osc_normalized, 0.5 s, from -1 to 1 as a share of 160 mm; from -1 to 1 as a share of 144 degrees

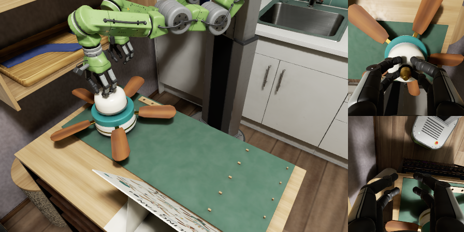R 463 -155 138, 0 0 -100, -45 89 0, 31, tips 18 -24 146, 18 23 146, -18 23 146, -18 -23 146. L 668 114 217, 0 0 -100, 34 -94 0, 16, tips 19 16 147, 18 -16 147, -18 -19 147, -18 19 148. Base. Camera 888 878 786, -41 -59 -69, -81 59 -3

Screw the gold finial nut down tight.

[0.000, 0.000, 0.000, 0.000, 0.000, 0.000, 0.50, 0.000, 0.000, 0.000, 0.000, 0.000, 0.000, 0.000, 0.000, 0.000, 0.000, 0.000, 0.000, 0.001, -0.062, -0.002, -0.001, 0.001, -0.239, 0.41, 0.000, 0.066, 0.000, 0.000, -0.066, -0.002, 0.000, -0.072, 0.000, 0.000, 0.074, -0.006, 0.000, 0.000, 0.000]
